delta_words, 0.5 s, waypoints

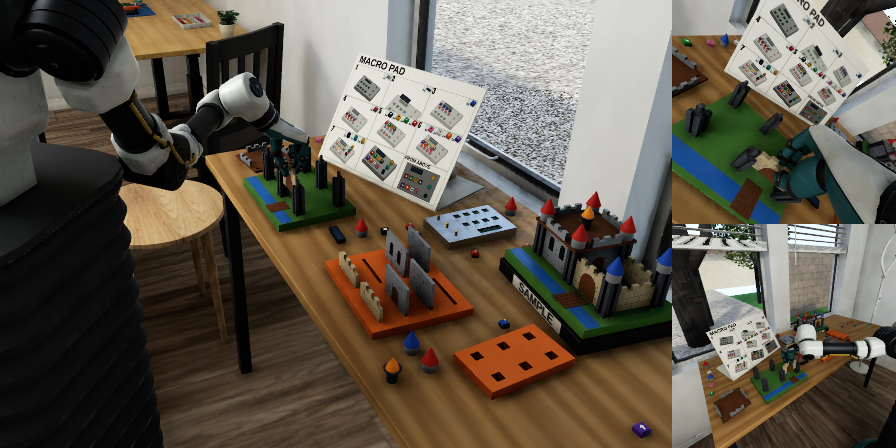R -104 621 1322, 1 100 -4, 87 1 49, 2, tips 15 37 125, 23 55 125, 5 53 125, -10 43 56, -22 42 51. Base. Camera 728, 0 50 87, 100 0 0

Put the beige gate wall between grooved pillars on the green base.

R down 37 near 1 tipaway 0 close 1t500511497i499495498m500492496r500500500l500500500 B500500500
